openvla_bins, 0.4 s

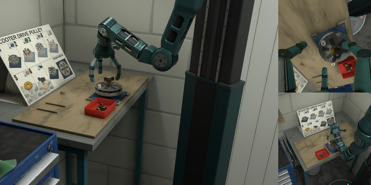R -160 -76 1486, -6 93 37, 33 37 -87, 109, tips 0 -63 152, 54 31 152, -54 31 153. Base. Camera 594, 6 -93 -37

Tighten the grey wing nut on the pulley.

110 126 129 128 128 128 189 128 128 128 128 128 128 128 128 128 128 128 128
